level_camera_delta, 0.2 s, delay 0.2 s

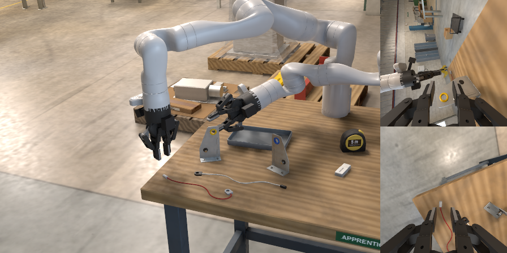R -129 672 1263, 1 100 0, 74 -1 68, 28. L 37 662 1407, -86 25 -44, 27 96 2, 35. Camera 758, -3 43 90, 100 7 0

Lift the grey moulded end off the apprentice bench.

R501528487499496501500 L499502501500501500500
